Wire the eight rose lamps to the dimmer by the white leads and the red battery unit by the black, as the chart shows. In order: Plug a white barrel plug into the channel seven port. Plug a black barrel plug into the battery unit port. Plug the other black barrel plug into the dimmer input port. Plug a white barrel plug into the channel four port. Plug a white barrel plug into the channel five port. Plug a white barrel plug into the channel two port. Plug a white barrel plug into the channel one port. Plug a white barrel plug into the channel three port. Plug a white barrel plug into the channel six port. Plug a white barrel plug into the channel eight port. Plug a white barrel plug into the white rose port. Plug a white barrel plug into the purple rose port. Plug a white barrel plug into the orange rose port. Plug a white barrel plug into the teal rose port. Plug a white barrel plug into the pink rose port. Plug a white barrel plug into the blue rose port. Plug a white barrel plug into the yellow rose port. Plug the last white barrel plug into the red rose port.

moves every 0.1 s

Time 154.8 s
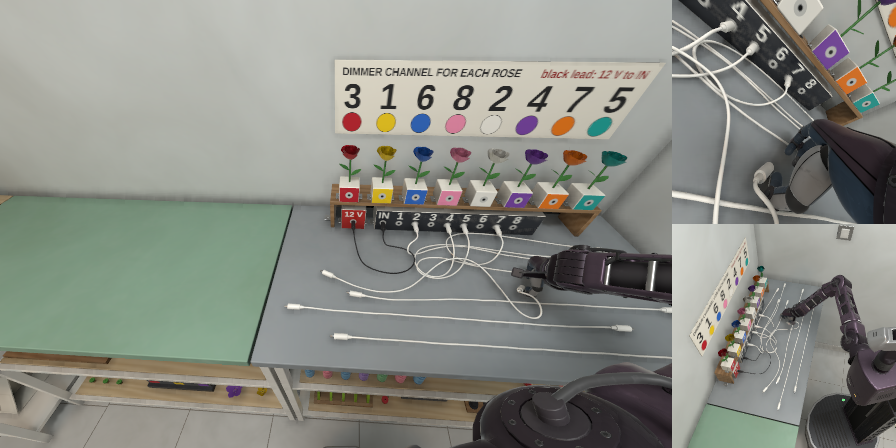C543 R614632339514599496541498591015t516521591i514561593m506536562r492534555l482532550e607542271

R496496500495492484500
R495498501495492484500
R496498500496492484500
R495499499496492484500
R496498499495491484500
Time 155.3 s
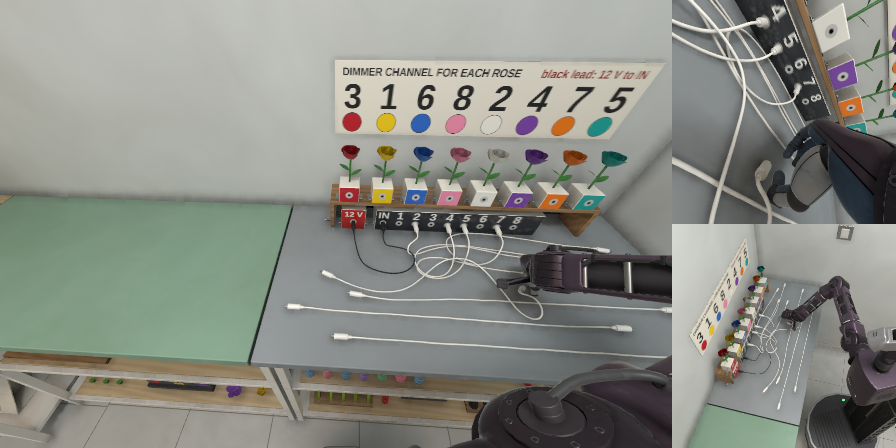C543 R613630339541591493527496596010t515524591i514556592m506536562r492534555l482532550e607544274

R495498500495491484500
R496499500495492484500
R496499499496492484500
R496499499496492484500
R495499499496492485500
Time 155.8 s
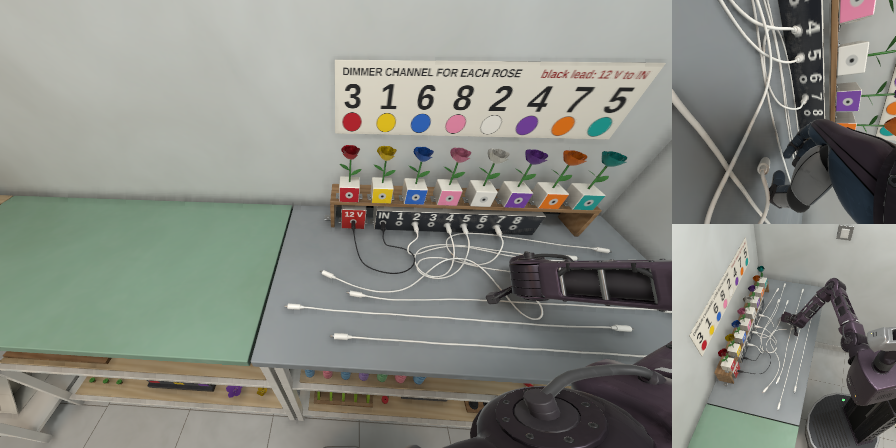C543 R612629339565576494511498599010t515524591i514556592m506536562r492534555l482532550e606547278

R497499499497495490500
hold
hold
hold
hold
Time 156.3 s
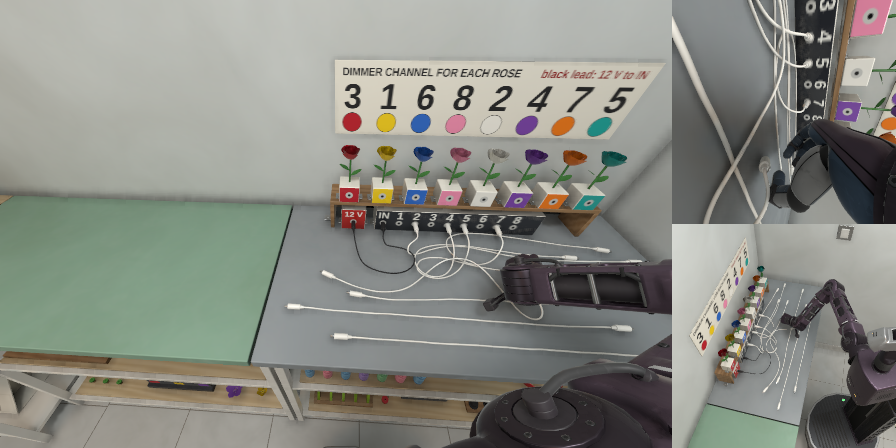C543 R612629339572569495507500600010t515524591i514556592m506536562r492534555l482532550e606548279

R489491500499495503500i500498499
R479482499499490506500t500503498i501495498m500500498r500500499l500501499
R473477498498487508500t500501499i501498499m499500500r499500500l500501500
R473477498498486508500t499500500i500501500
R473477499498486508500t500499501m500500501r500500501l500500501
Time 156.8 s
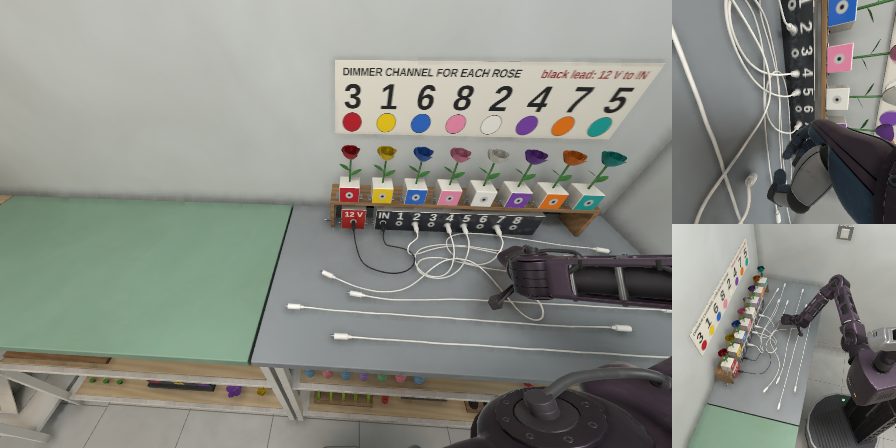C543 R602620339564577505488503599008t514525590i515554591m505536562r491534555l482533550e607541274

R473477499498486508500i499502501
R474477499498486508500
R475479499498487508500
R483486500499492506500
hold
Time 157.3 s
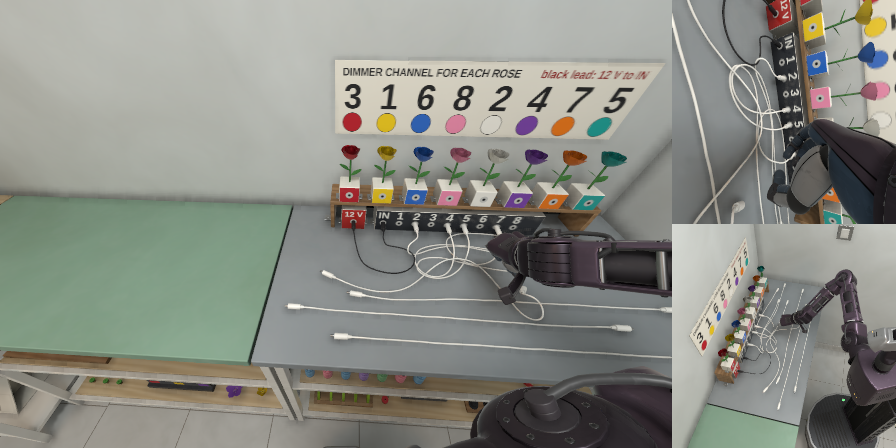C543 R591611339553584515469503595009t515524590i514555592m505536562r492534556l482533550e606532267

R499499500500499500500
hold
R499500500500500500500
B498497500
B494488500
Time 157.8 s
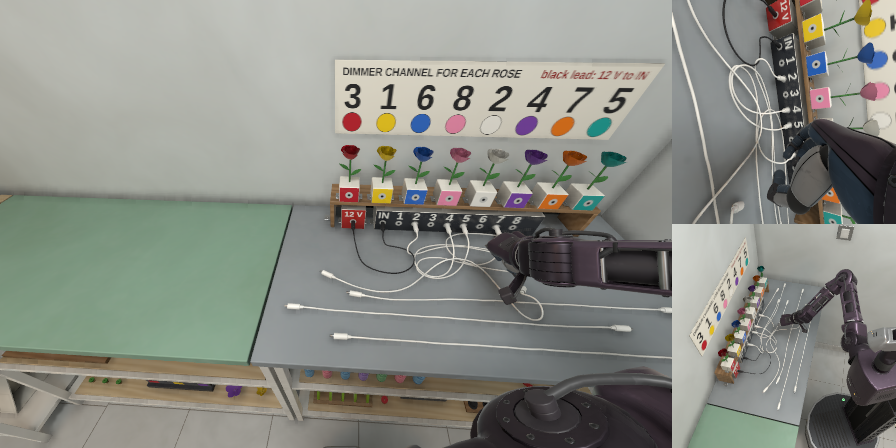C543 R591611339553584515469503595009t515524590i514555592m505536562r492534556l482533550e606532267

B488475501
B482464501
B477456501
B475452502
B476452502
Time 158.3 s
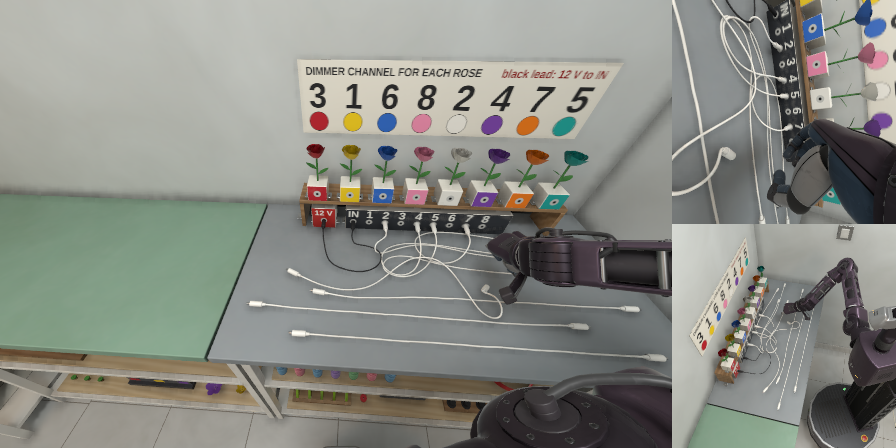C543 R591612339552584515469503595009t515524590i514555592m505536562r492534556l482533550e603532267

B479457501
B483465501
B488476501
B494490500
hold
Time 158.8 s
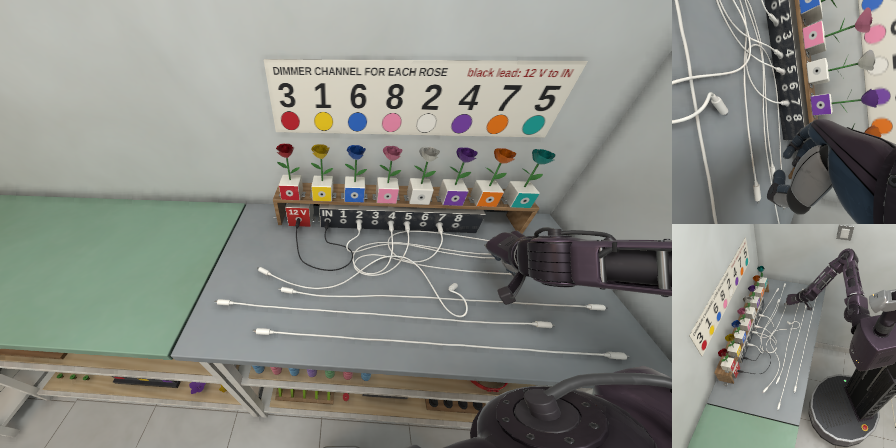C543 R590611339552584515469503595009t515524590i514555592m505536562r492534556l482533550e605532267

hold
hold
hold
hold
hold
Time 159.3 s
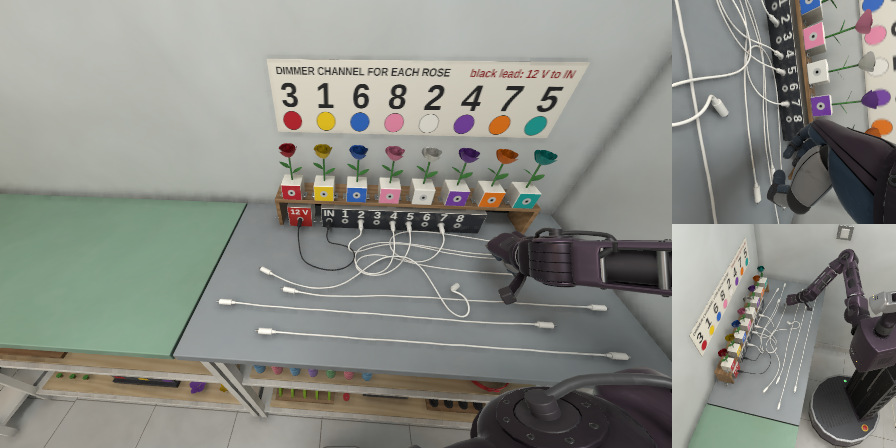C543 R591611339552584515469503595009t515524590i514555592m505536562r492534556l482533550e606532267

hold
hold
hold
R486505500499494503500
R472509500498489506500
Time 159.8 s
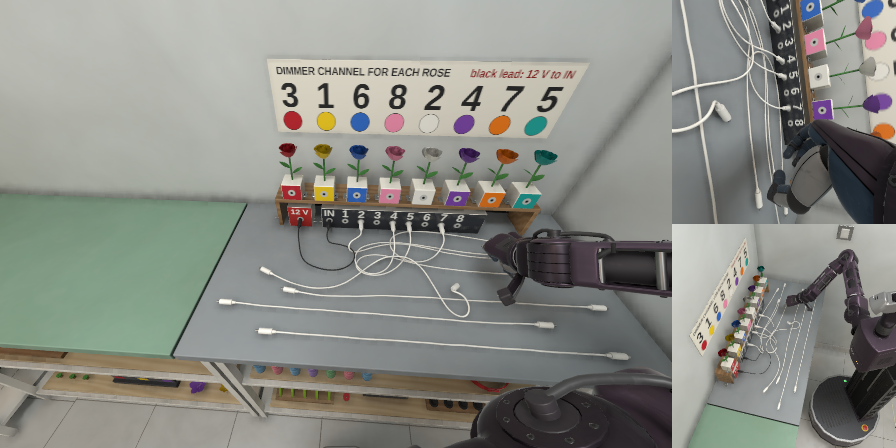C543 R587613339549585517464503593009t515524590i514555592m505536562r492534556l482533550e606532267

R465513500498486508500
R465514500498486509500
R467518499498485509500
R471521499498486508500
R479525500498487508500
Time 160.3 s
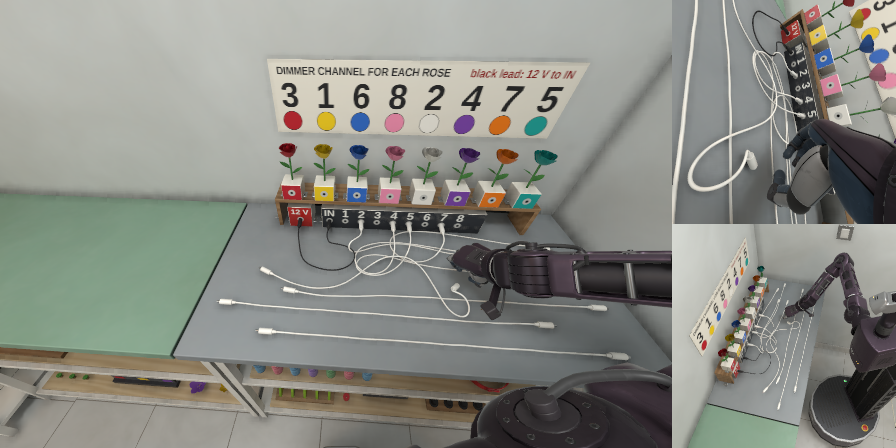C543 R571622339532592523443499582009t515524590i514555592m505536562r492534556l482533550e607538272

R487525500498489507500
R494517499499493504500
R497507499
R498501499500499500500
R499499500
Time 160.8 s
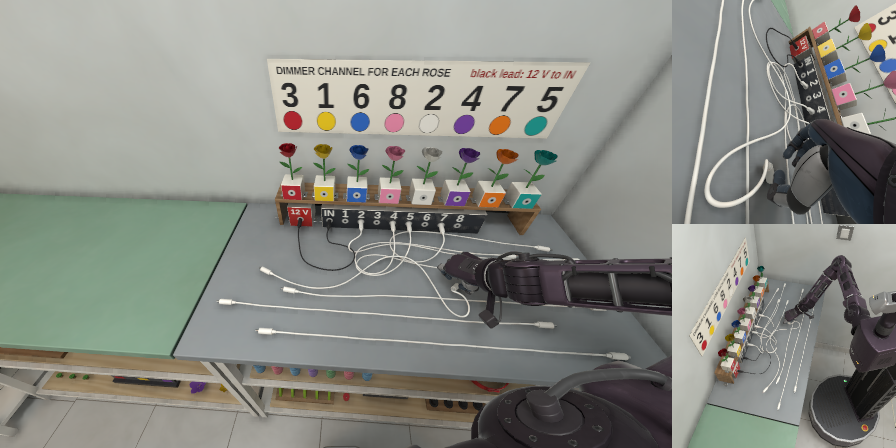C543 R569628339525594525436497577009t515524590i514555592m505536562r492534556l482533550e607542274

hold
hold
R501507500501502499500
R502514499502504498500
R501515499
R500512500
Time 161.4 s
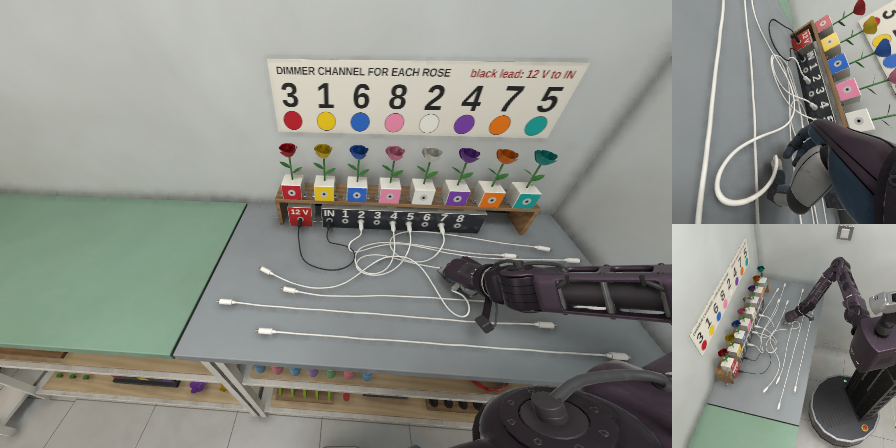C543 R570632339527593525438497579009t515524590i514555592m505536562r492534556l482533550e607546275

R500507500
hold
hold
hold
hold
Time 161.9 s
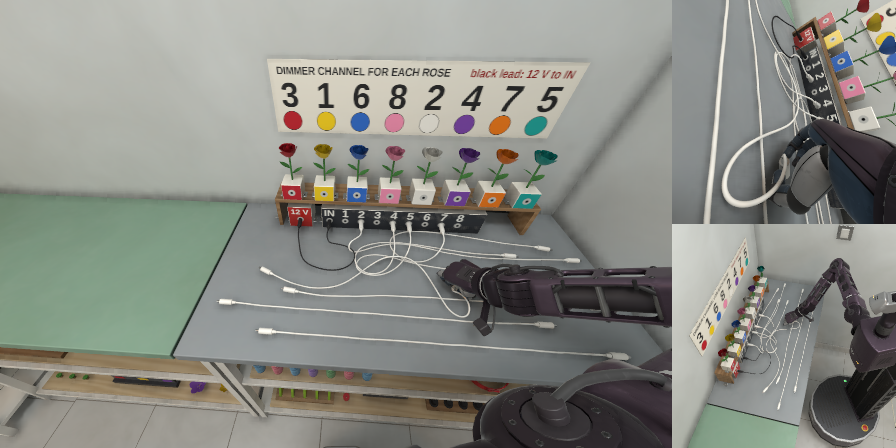C543 R570634339528593525438497579009t515524590i514555592m505536562r492534556l482533550e607547276

hold
hold
hold
R499499500t500505500i501495500
R499498500
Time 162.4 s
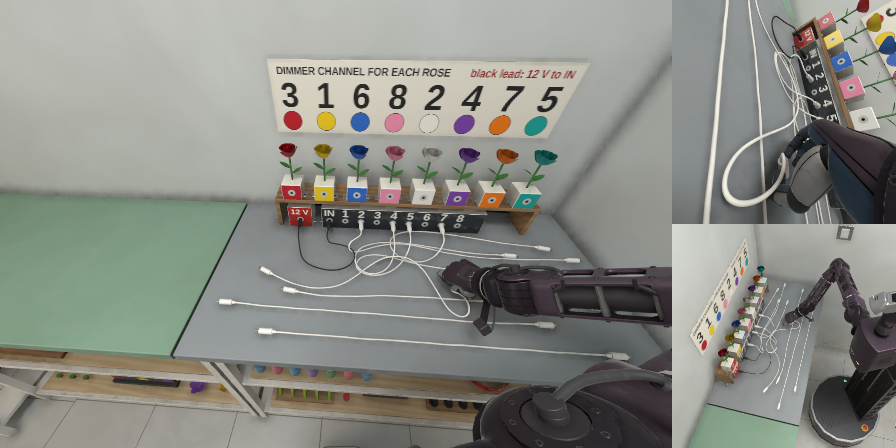C543 R570634339528593525438497579006t515526590i515553592m505536562r492534556l482533550e607547276

Ri501495500
Ri500496500
Rt500501498i500496498r500500499
Rt501510493i502488492m500500498r500500498l500500498
Rt502518487i504482486m500500497r500500497
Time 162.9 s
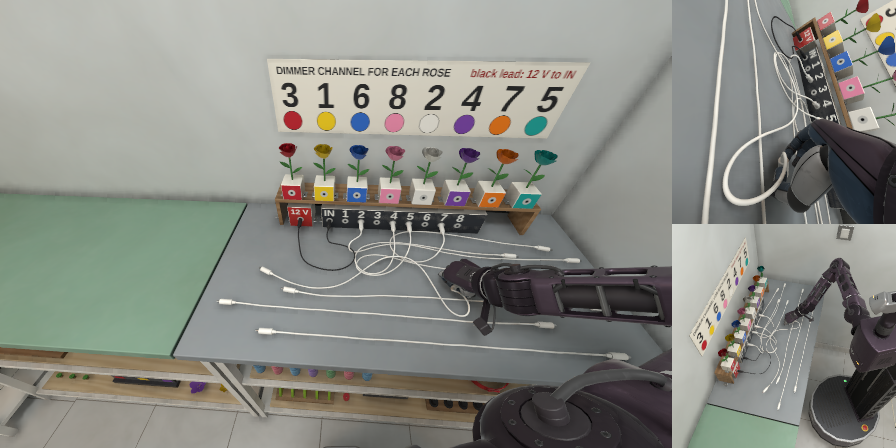C543 R570633339528593525438497579002t515528590i515549591m506536561r492534554l482533549e607547275

R499498500t503520487i504481486
R497488501501499499500t503521487i505480486m500500497r500500498l501500498
R493478503501497498500m500500497r500500498
R484470509502492496500t503520488i504481487r500500498l501500498
R473468516504487494500t502518489i504482488m500500497r500500498l500500498
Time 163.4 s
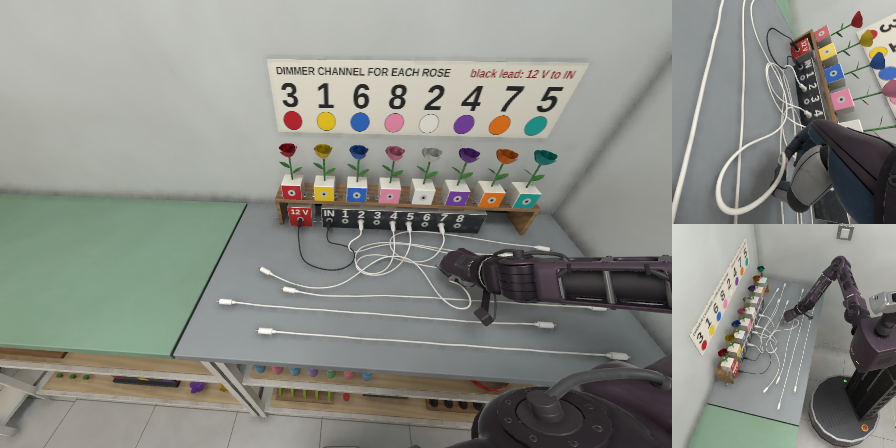C543 R566624342529591530433497574002t516528591i515549592m506536557r492533551l483533546e607543275

R461474522505484493500t501516490i503484490r500500498
R452484525505482492500t501514491i503486491m500500497r500500498l500500498
R448492526505482492500t500513492i502487492r500500498
R448497526506482492500t501512494i502489493m500501498r500501498l500501498
R447500526506482492500t501513494i502487493
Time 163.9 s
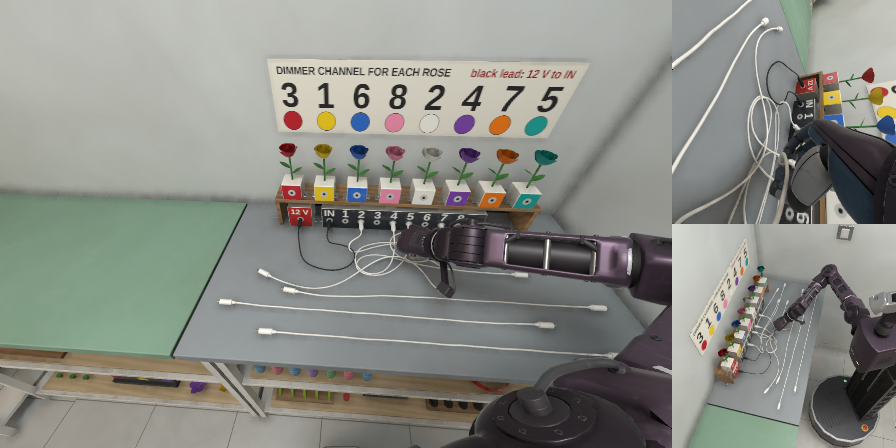C543 R543618354529584546414503550002t515528590i516549592m506537553r492534548l482534544e603555286

R447502525506482492500t501512494m500501499
R446504525506482492500r499501499l500501499
R448506526506483492500i502488493e466536532
R449509528506483492500t501511494i502489493
R453511530506483492500r500501500
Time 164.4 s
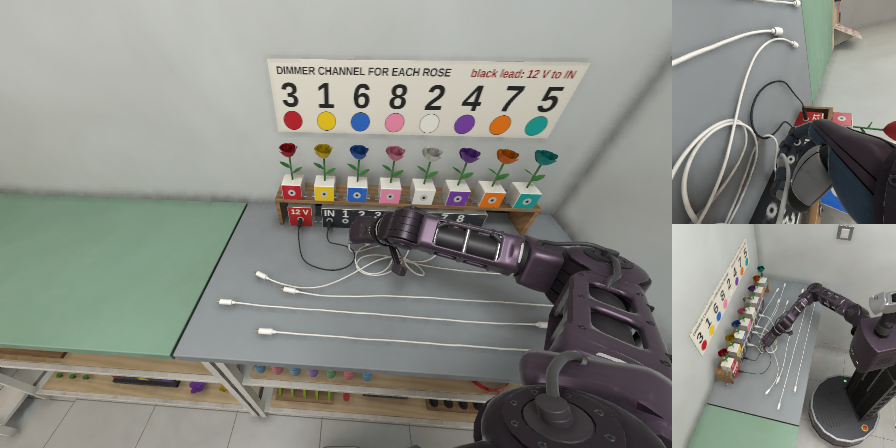C543 R517621369524575561403512523000t513529589i522547592m506538552r491535547l482535543e587576303

R461516533506484492500t502510496i498490494
R471519536505485493500i495492495r500501500
R483517533504489495500t503510496
R492512527503493497500t503509496
R498506516
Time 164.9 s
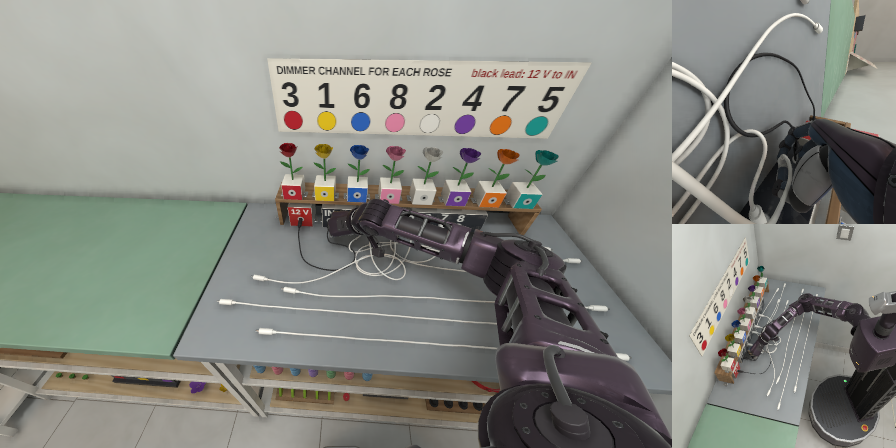C543 R506629385518569570402520505000t512530590i520548592m506538552r492536547l482535543e572583312

Rt503508497i497491495
Rt503506498i497493496
Rt502503499i497495497
Rt502503499i499495497m500500502r500500501l500500501
Rm500500503r500500502l500499502
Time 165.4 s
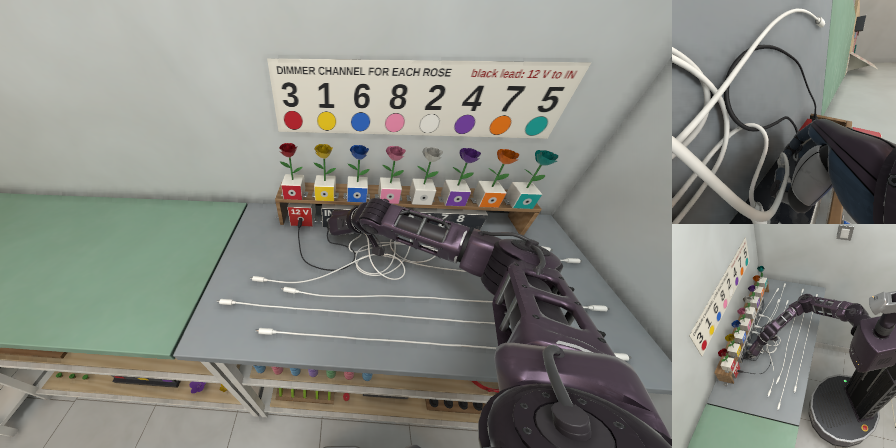C543 R506629386518569570402520505003t514528591i515548593m506538553r492536548l482535543e571583313

Rr500499502
R500500498l501499502
Rt501505498
Rt501506498i501494497
Rr500501499l500501499
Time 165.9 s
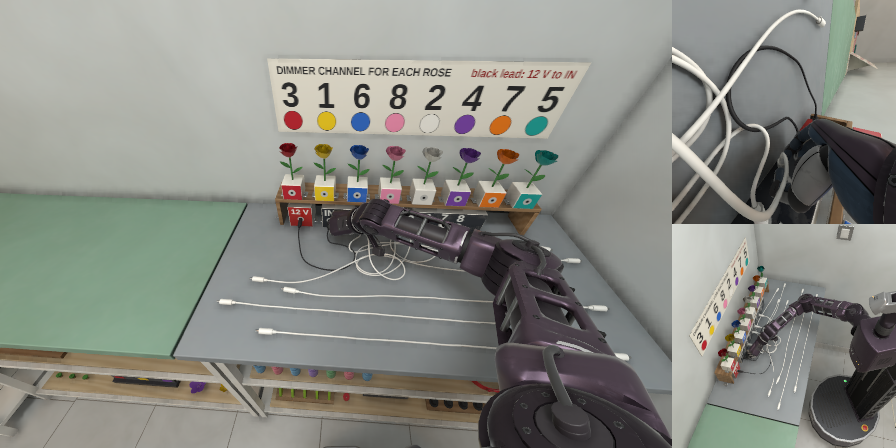C543 R506629385518569570402520505003t514528591i515548593m506538555r492535549l482534545e571583313

Rm500500499
Rt501507497
R500499500500499500500i501493496m500500498r500500499l500500499
R499499502501497500500
R499499503r500501499
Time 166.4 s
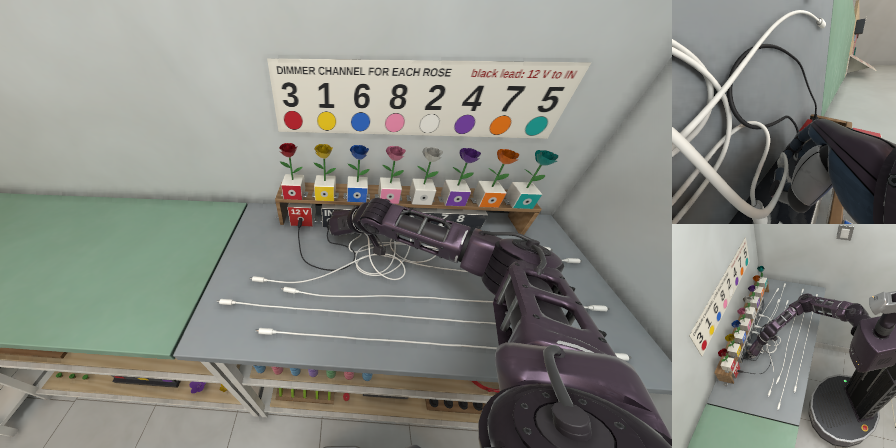C543 R506629386516568571402520503003t514528591i515548593m506538553r492536548l482534544e571583313

R499499503m500500499l500501499
R500499503
R500499503t501508497i502492496r500500499
Rt501508496
Rt501509496i502491495
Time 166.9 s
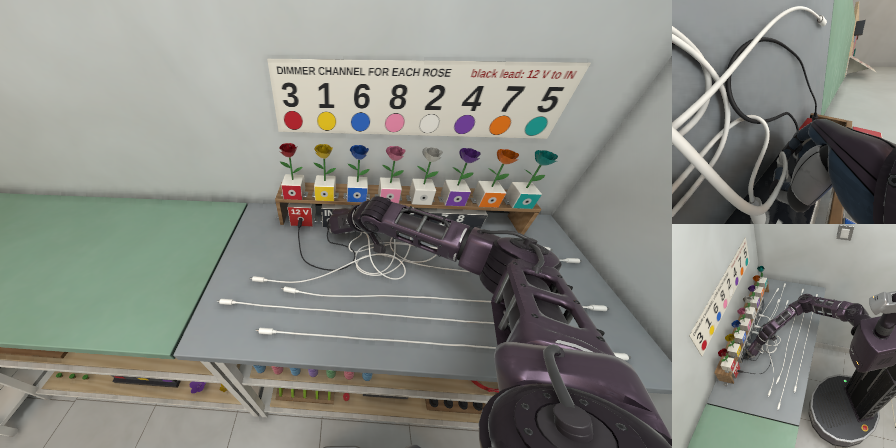C543 R506629388516568571402520503003t515528591i516548592m506538553r492536547l481535543e570583314

R500500501t500510495
Rt500511495i500490494
hold
Rt501513493i502487492
Rt503520488i505481487m500500501r500500501l501499501
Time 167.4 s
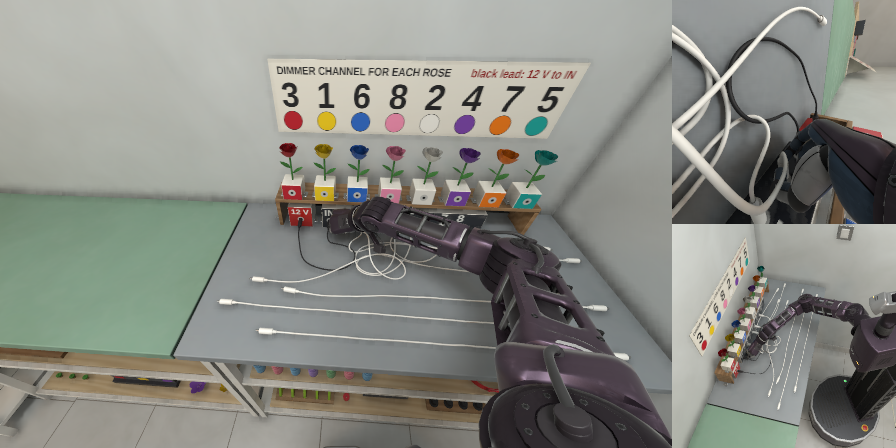C543 R506629388516568571402520503002t514528591i516548592m506538553r492536547l482535543e570583314

R500499501t504524484i506477482
R500499503t503524484
R501499506m500500499r500500499
R501499508l500501499
R501499509
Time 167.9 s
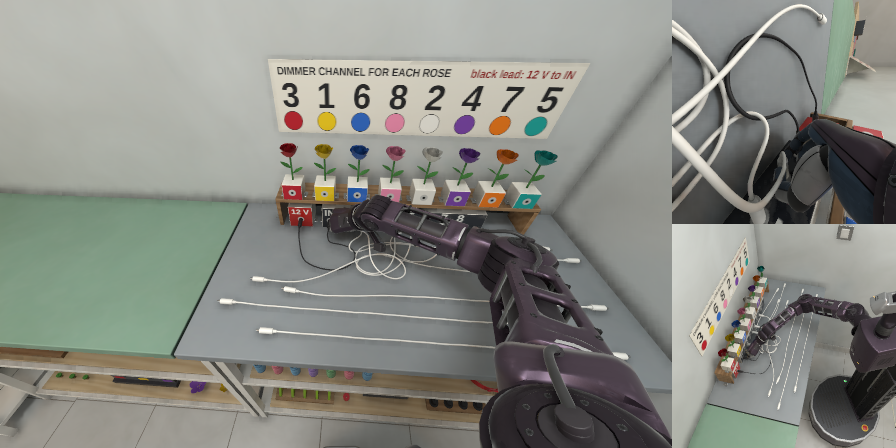C543 R506629389516568571402520502002t515528591i515548592m506538553r492536547l482535543e570583315

R502499511
R502500511
R502501509
hold
hold
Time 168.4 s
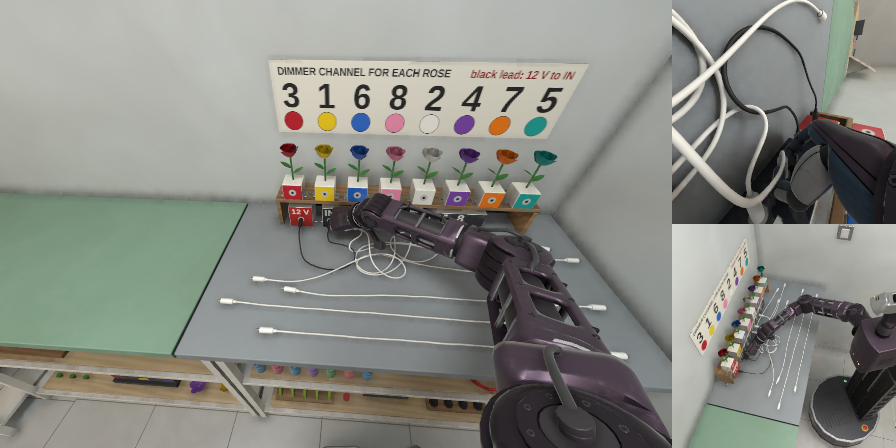C542 R507629391516568571402520502002t516528591i515548592m506538552r492536547l482535542e569583316

R501499502
R501499498
R501499497
hold
hold
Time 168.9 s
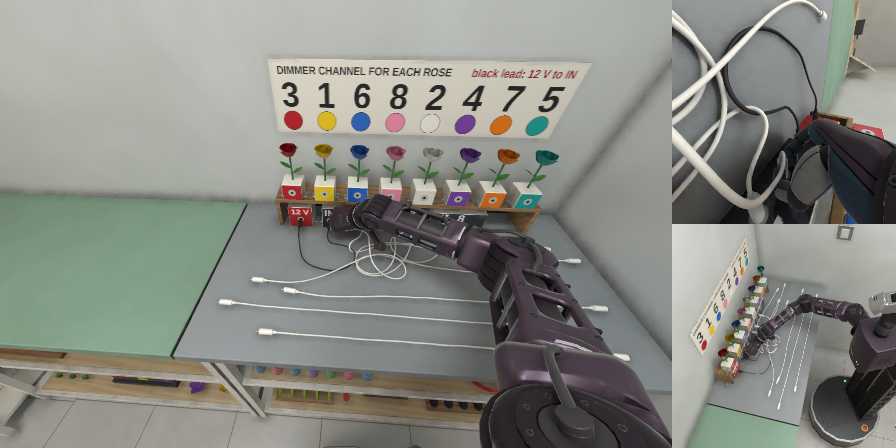C543 R507629389516568571402520503002t516529591i515549593m506538552r492536547l482535542e570582314

Rt501519488i504481487
Rt500507496i501493496
R500500498t500499500i500501500
Rt500496500i499503500
Rt501494500i500505500
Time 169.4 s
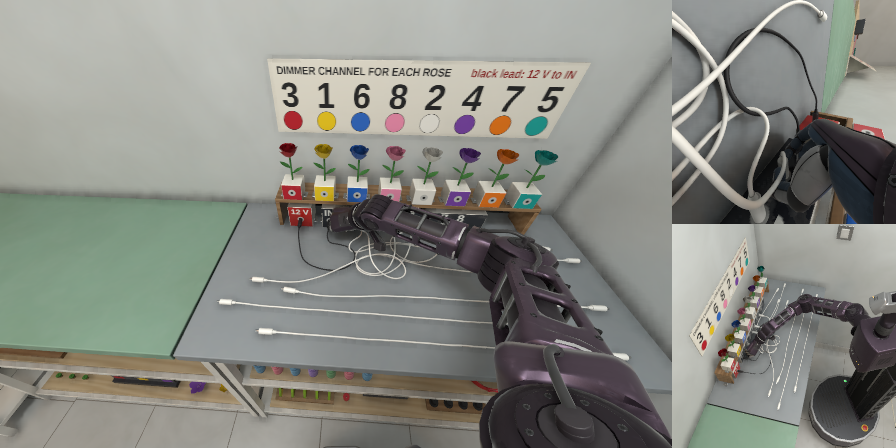C543 R507629389516568571402520503005t515527591i515551593m506538552r492536547l482535542e569583314

Rt500493500i499506499m500499504r500499504l500499503
Rt500497500m500500505r500499503l500499502
Rt499500500i500502499m500501506r500498506l501498505
Ri500500499m500500505r500500503l500499502
Rt499501499m500500504r500500503l501498503
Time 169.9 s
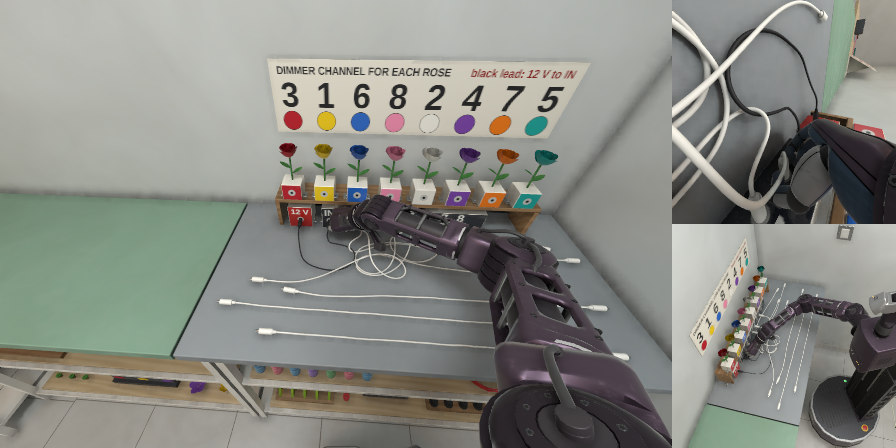C543 R507629389516568571402520503010t515523591i514555591m506537560r492535553l482533547e569583314

Ri500499500m500499503r500500502l500499502
hold
R499498497r500500502l500500501
R499491489m500500501r500500501l500500501
R500483478500502500500
R506478466501507500500r500499501l500500501
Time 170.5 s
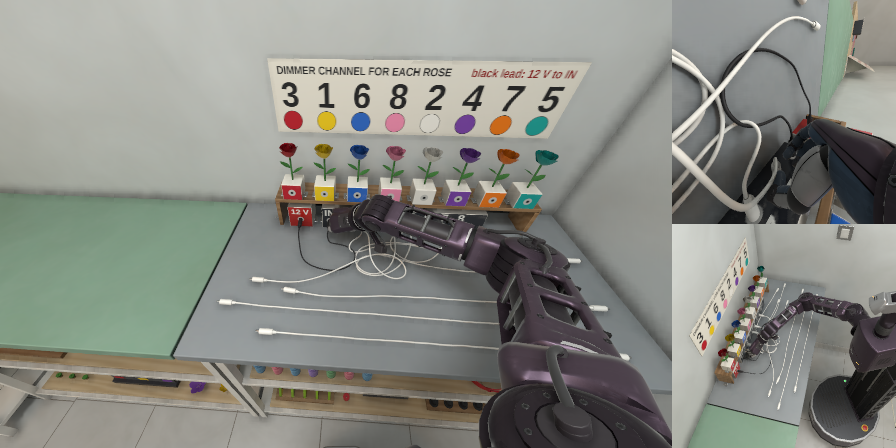C543 R507625383517568571402520505010t514524590i514555592m506537562r492534555l482532549e572582313

R513478457502513501500
R525482457502516502500
R536487462502517502500
R545492470502517501500
R550496477502517501500
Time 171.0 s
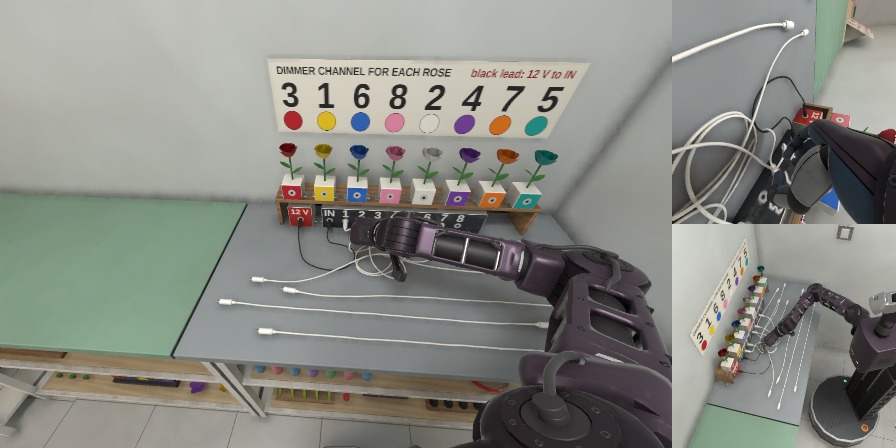C543 R523618365534566567407517531010t514524590i514555592m506537562r492534556l482532550e587577302

R553499481502518501500
R553500483502517502500
R554500483502517502500
R554499483502517501500
R553499483502517501500
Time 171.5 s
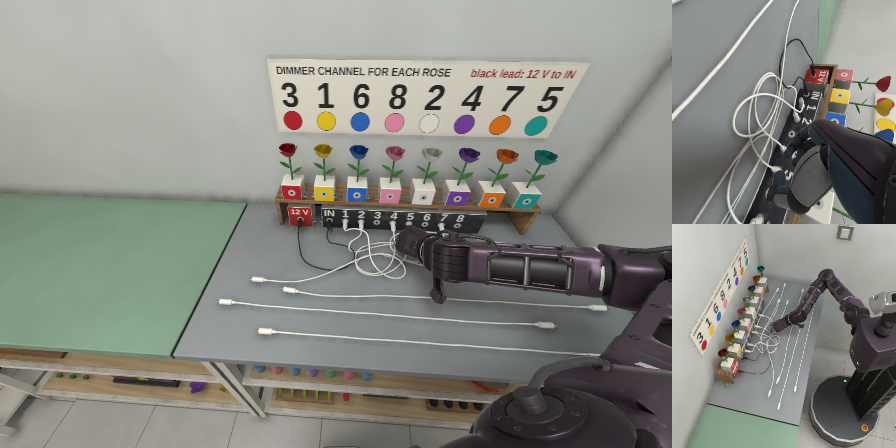C543 R551618356550565557419512558010t514524590i514555592m506537562r492533556l482532550e601562289

R553500484501517502500
R553500484501517502500
R554500484502518501500e506468482
R554500484502518501500e504473483
R553501484502517502500e503477483
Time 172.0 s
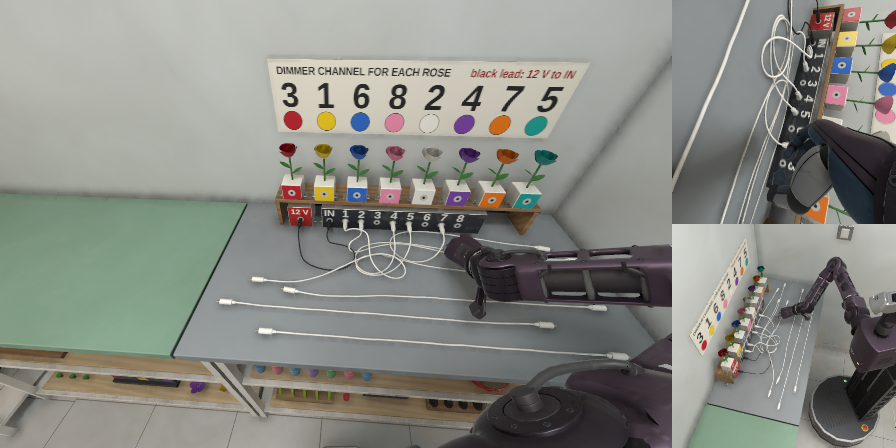C543 R578618348563566542439507579010t514524590i514555592m506537562r492533556l482532550e605544280

R554501484502517502500
R553501484502517501500
R553501484502517501500
R553501484502517501500
R553501484502517501500
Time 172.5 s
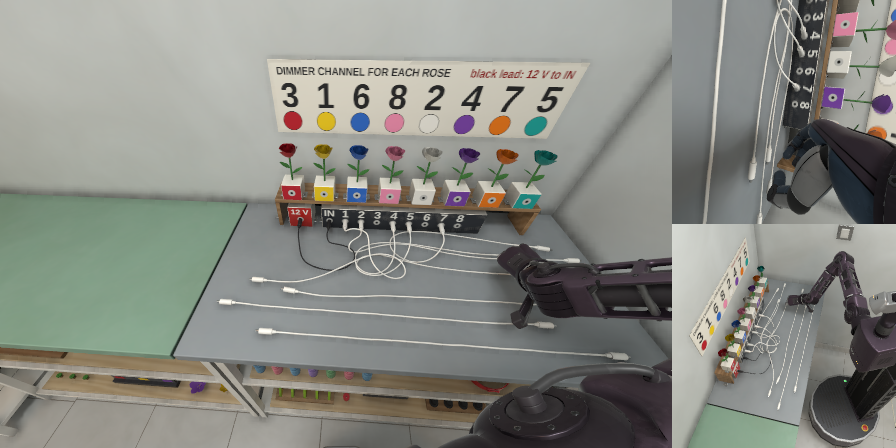C543 R606619339571566525465502593010t514524590i514555592m506537562r492533556l482532550e605535272

R554501484502517502500
R554503484502517502500
R552506484501517501500
R551511483501517501500
R548515483502517501500
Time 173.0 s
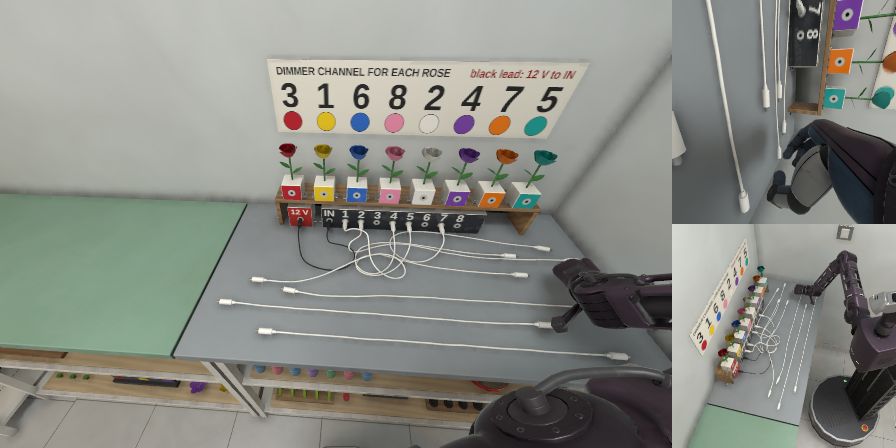C543 R633622330573568506493499600010t514524590i514555592m506537562r492533556l482532550e606534269

R542517483502515501500
R533516486501512501500
R518510492501507501500
R506504497
hold
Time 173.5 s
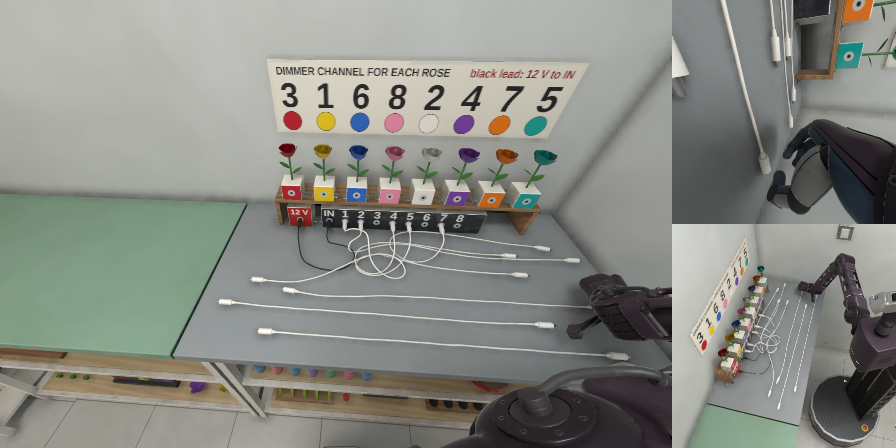C543 R645628325572570497507496600010t514524590i514555592m506537562r492533556l482532550e607538270

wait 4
R498499501
hold
R498499501
hold
hold
hold
R502509501
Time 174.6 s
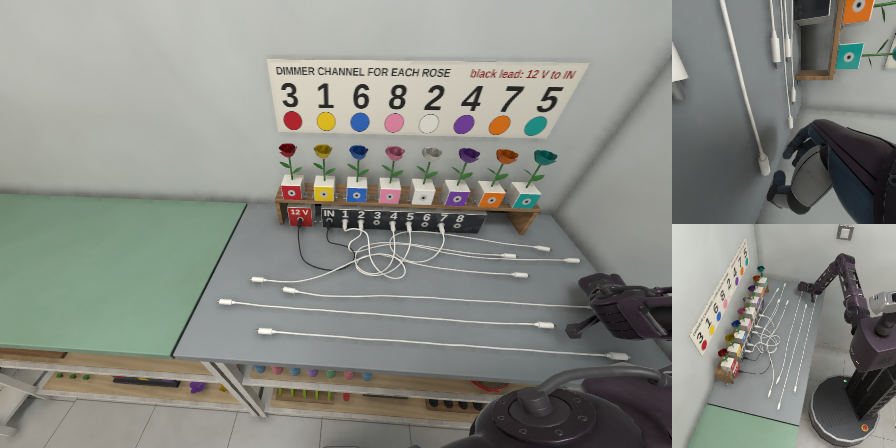C543 R645628325572569497507497600010t514524590i514555592m506537562r492533556l482532550e607538271

R505517503500501499500
R505520503
R502515502
R500508500
R499502499
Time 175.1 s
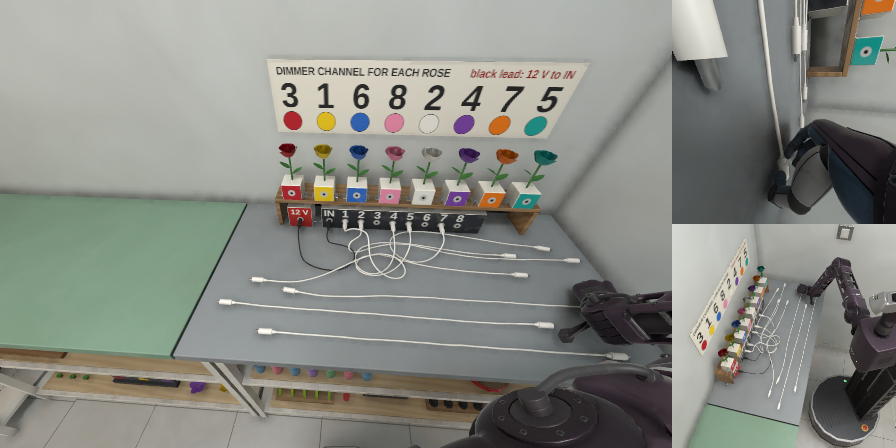C543 R647635326572569497508496600009t514524590i514555592m506537562r492533556l482532550e607545274

Rt501500501
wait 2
R499500500t501504501i501495500
hold
Ri501495500
R499500500i501496500
Rt501500500
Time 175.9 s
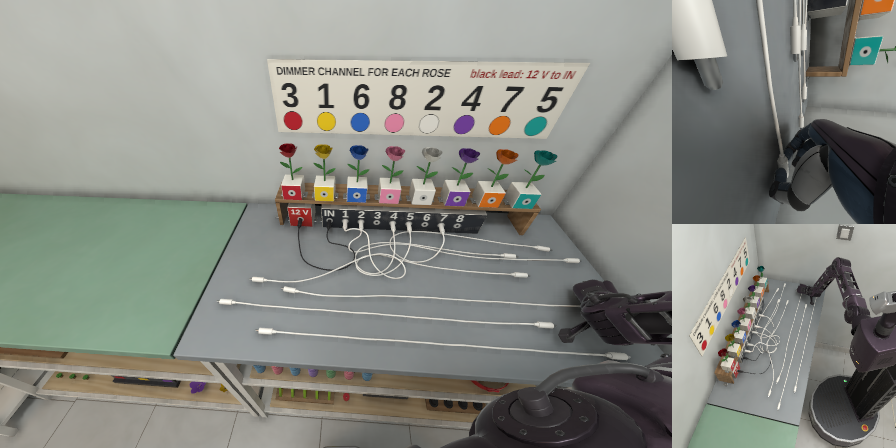C543 R647635326572569497508496600004t514528591i515550592m506537562r492533556l482532550e607545274

Rt501506496i501492495m500500499r500500499l500501499
Rt502515491i503485489m500500497r500500497l501501498
R498499500t503520486i504481485
R496490501499499500500t503516491i504485490m500500497l501500498
R492479503499497500500t502514493i503486492m500500497r500500498l500500498
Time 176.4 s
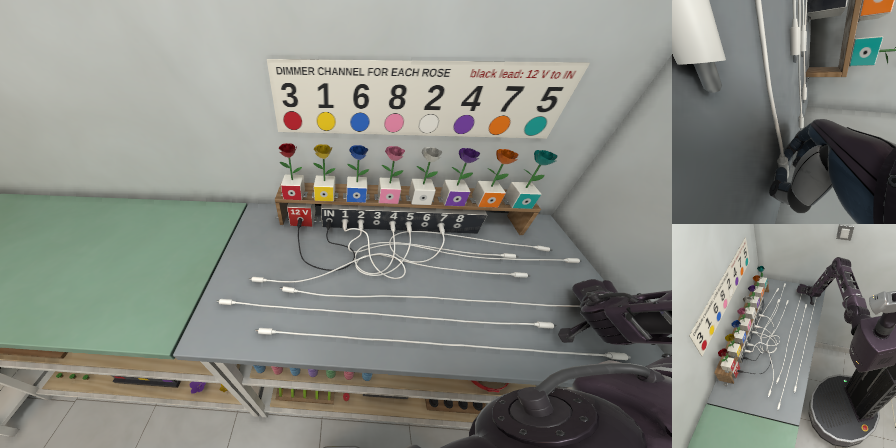C543 R646634326572569496508497600002t514528590i515549591m506537559r492533553l483533548e607544274

R481472508499492499500t501509496i502490496r500500498l500500498
R469471513499487499500t501508496i502491496m500500497r500500498l500500498
R459475516498483498500r500500498l500500498
R453480518498482498500t501509495i501491494m500500497r500500498
R449487519498482498500t501510495i501490494r499500498l500500498
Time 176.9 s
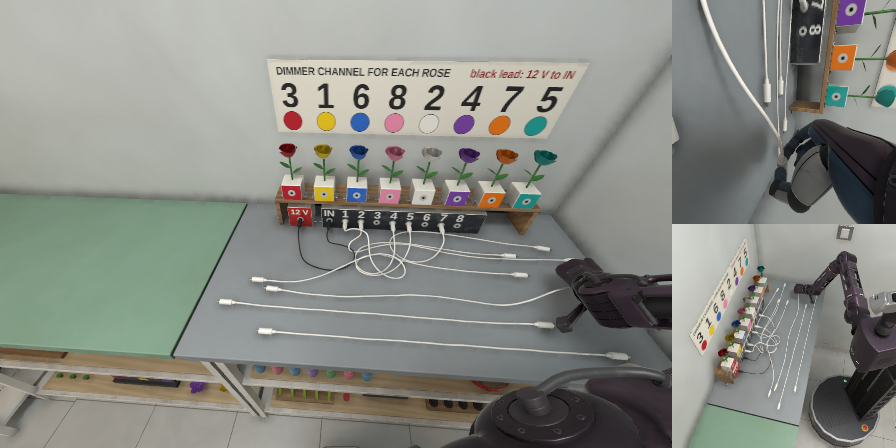C543 R633622332573568509489500599002t515528590i516548592m506537556r492533550l482533545e606534269

R447492518498481498500t501512494i501488493m500500498r499501498l500501499
R446496518497481498500t501513494m500501498l500501499
R447497518497481498500t501511495i500489494r500501499
R448498518498482498500t502509496i498491495r500501499l500501499
R447498518498481498500t503506498i496493496
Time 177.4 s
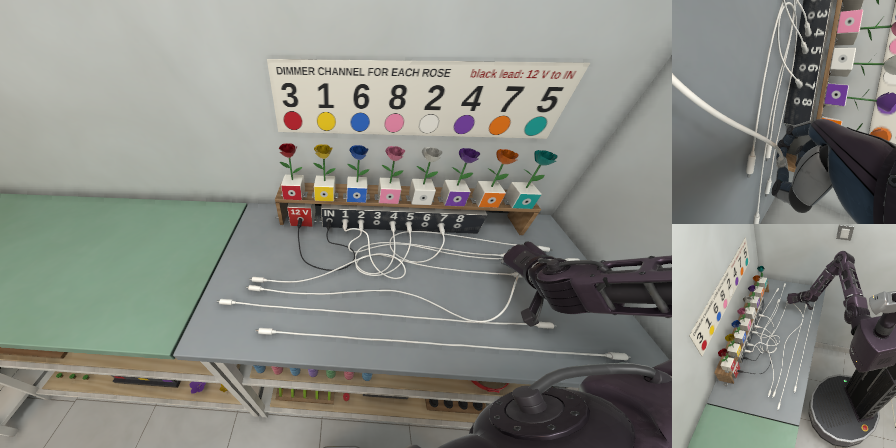C543 R607619342570566529458505591000t513529590i521547592m506538552r492534548l482534543e605535273

R446498518498481498500t504504499i496495497r500501499
R447499518498481498500i499494497r500501499
R448500518498481499500t502504498i500495497m500500501r500501500
R447501518497481499500l500500501
R447501518497481498500t501506497
